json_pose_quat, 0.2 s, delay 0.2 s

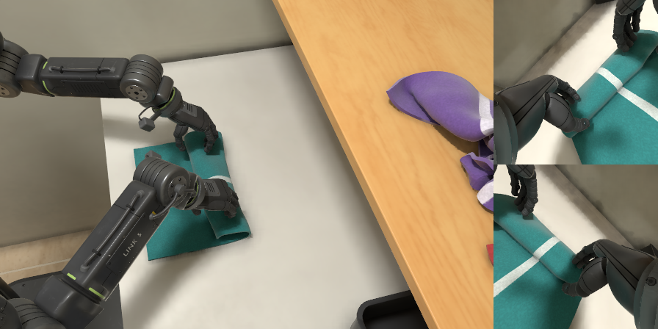R 457 -15 54, -6 8 -100, 98 18 -4, 39, tips 13 13 104, 18 65 105, 3 66 105, -11 65 102, -23 67 92. L 454 140 55, -6 -8 -100, -99 14 5, 39, tips 12 -13 105, 17 -65 106, 3 -65 105, -10 -66 102, -23 -67 92. Base. Camera 383 -490 851, 17 57 -81, 97 -24 4
{"right": {"position": [0.457, -0.015, 0.054], "rotation": [0.048, -0.641, -0.766, -0.011], "gripper": 0.039, "thumb": [0.013, 0.013, 0.104], "index": [0.018, 0.065, 0.105], "middle": [0.003, 0.066, 0.105], "ring": [-0.011, 0.065, 0.102], "little": [-0.023, 0.067, 0.092]}, "left": {"position": [0.454, 0.140, 0.055], "rotation": [0.049, 0.654, -0.755, 0.011], "gripper": 0.039, "thumb": [0.012, -0.013, 0.105], "index": [0.017, -0.065, 0.106], "middle": [0.003, -0.065, 0.105], "ring": [-0.010, -0.066, 0.102], "little": [-0.023, -0.067, 0.092]}, "base": [0.000, 0.000, 0.000]}

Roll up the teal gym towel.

{"right": {"position": [0.502, -0.013, 0.063], "rotation": [0.095, -0.635, -0.765, 0.046], "thumb": [0.013, 0.013, 0.105]}, "left": {"position": [0.499, 0.141, 0.063], "rotation": [0.096, 0.648, -0.754, -0.044], "ring": [-0.010, -0.065, 0.102]}}
